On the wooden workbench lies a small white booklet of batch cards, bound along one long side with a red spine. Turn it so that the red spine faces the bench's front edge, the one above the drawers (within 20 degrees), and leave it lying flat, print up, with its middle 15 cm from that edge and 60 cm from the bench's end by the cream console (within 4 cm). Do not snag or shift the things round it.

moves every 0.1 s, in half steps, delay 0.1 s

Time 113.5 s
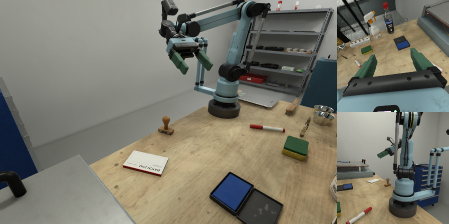C526 R520530390547551428416499445094

hold
R493512493499494513500
R481528479493482533500
R472544468489468553500
R466552463487456571500
R465556461486448581500
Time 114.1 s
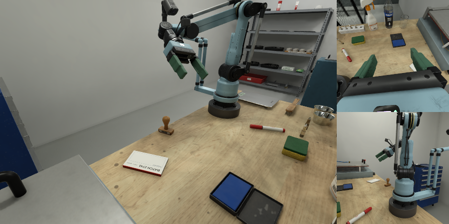C526 R515538385542561433434470431094

R464554464487440583500
R466550467491436580500
R467546469493430581500
R470544472496428577500
R468542473498424573500
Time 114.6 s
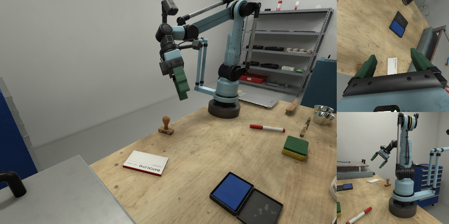C526 R507550376527581447512443419094

R469542475503420570500
R470540477508418567500
R470540477510416563500
R470540477512414559500
R470540477517412556500
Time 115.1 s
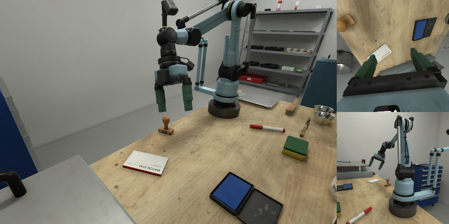C526 R499561370508594466586476455094

R470540477522412552500
R470540477526410547500
R469540478530408542500
R469542478533408538500
R467544476536408533500
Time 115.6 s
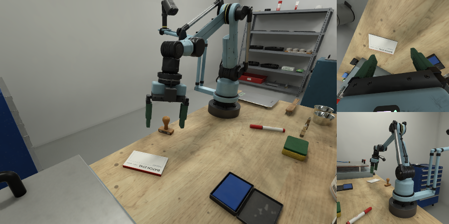C526 R492571364488598487594516530094

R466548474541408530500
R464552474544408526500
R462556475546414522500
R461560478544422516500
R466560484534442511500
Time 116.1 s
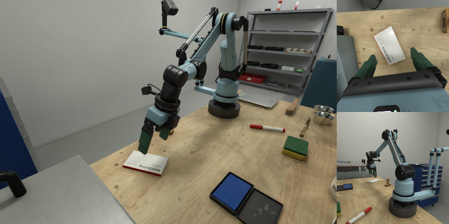C526 R482585358469595507542507591094

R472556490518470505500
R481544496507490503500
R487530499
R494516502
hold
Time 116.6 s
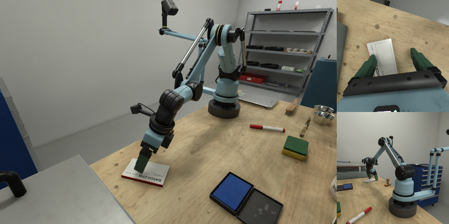C526 R478594356465593511529500596094

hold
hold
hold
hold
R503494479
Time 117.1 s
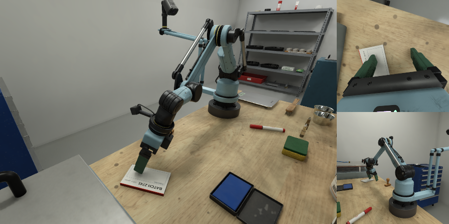C526 R478595357465593511529500596094

R507488457500498500500
R510488438
R509492434501496502500
R508500442
R503506457
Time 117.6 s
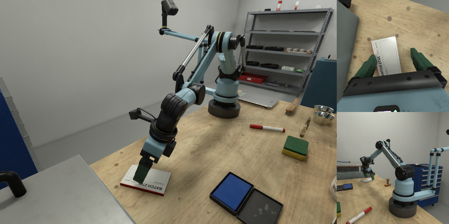C526 R480592343464593511527499596094

R500506478
hold
hold
hold
R496512501498500501500
R491524501498500501478
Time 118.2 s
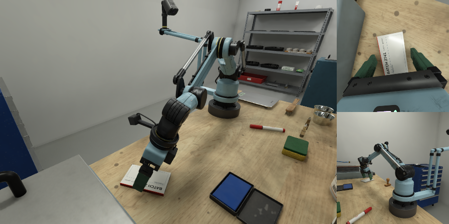C526 R480594340464593510527500596094

R491522501
R496514501
R498506501
hold
hold
R500490500500500500495
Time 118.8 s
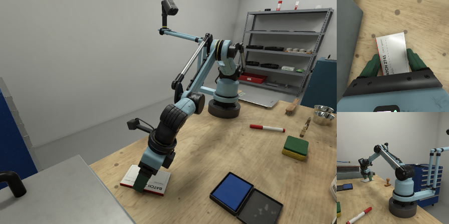C526 R478597341464593510527500596075

R501476502
R505458508
R512448514
R517450518
R519460521
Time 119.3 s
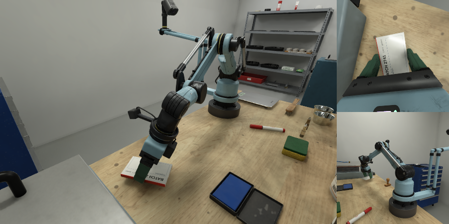C526 R480587343464593510527501596075

R513478516
hold
R501498502
hold
hold
R517498522500514500500
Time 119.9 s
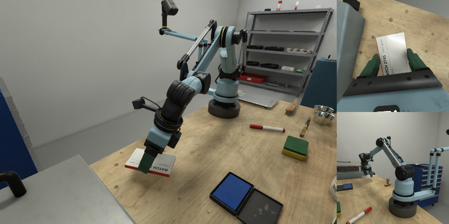C526 R482584345464593510527500596075

R538498547500530500500
R558498570500550500500
R567498580502566499500
R569498584502576499500
R569498579502578499500
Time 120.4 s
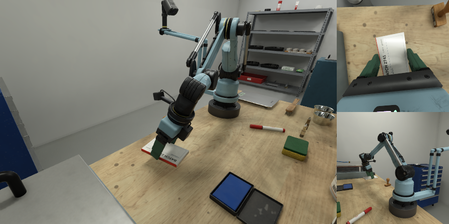C526 R495584361471593524566501575075

R566498574502580499500
R563500571502580499500
R562500569499580498500
R563502566499580498500
R562502565502580499500
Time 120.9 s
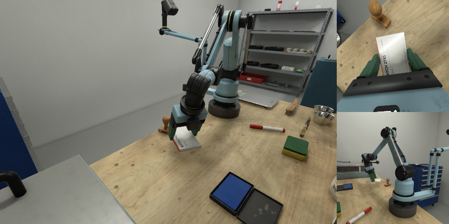C526 R511584379493593536599501517075

R562502565502580499500
R566504567502580499500
R569504569499580498500
R575508578500578500500
R577512581502572499500
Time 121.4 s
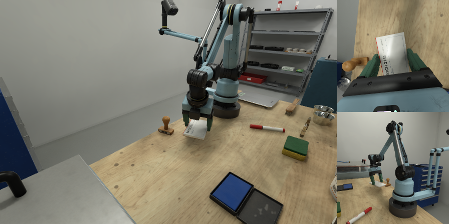C526 R528586397518593532587500450075

R573520579502552499500
R562528569502530499500
R539534544500512500500
R518536520
R504530502
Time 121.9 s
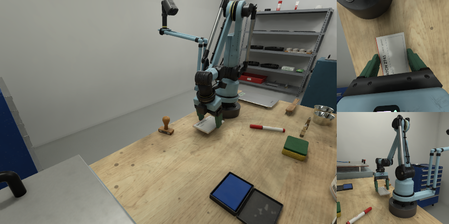C526 R541593411526593526571500429075

R500520500
R499512498
R500510500
R499508498
R500506500
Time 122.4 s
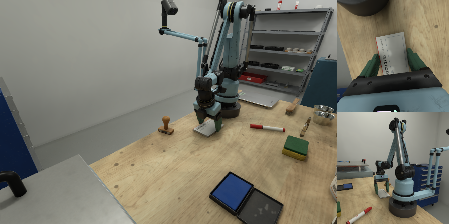C526 R541597411526593527571500430075

R500504500
hold
hold
R499500498499500498519
hold
R500500500500500500500
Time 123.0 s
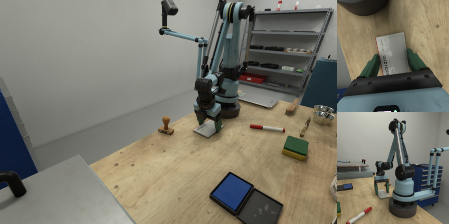C526 R541597411527593527571500430075

hold
hold
hold
R497496499
R493474493
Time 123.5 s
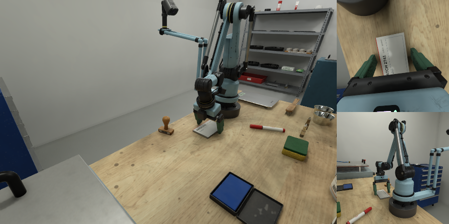C526 R541597411526593527571500430094

R485448484
R477420477
R472404473
R474406474
R476420478
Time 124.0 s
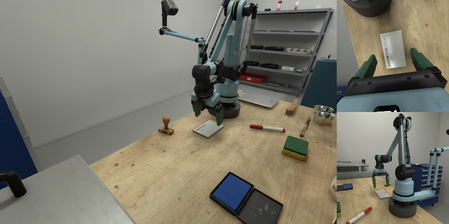C526 R536580406526593527571500430094

R484450487
hold
hold
hold
hold
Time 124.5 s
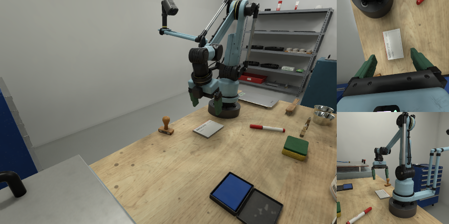C526 R534572403526593527571500430094

hold
hold
hold
hold
hold
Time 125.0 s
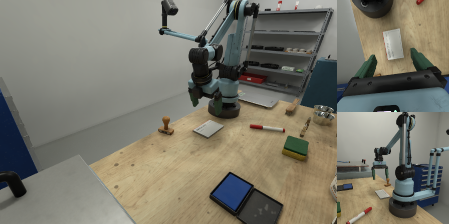C526 R534572403526593527571500430094

hold
hold
hold
hold
hold
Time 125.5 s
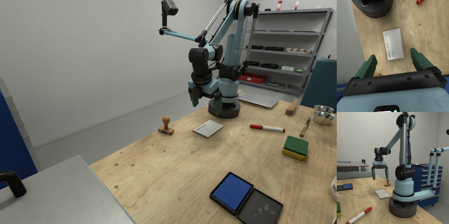C526 R534572403526593527571500430094

done
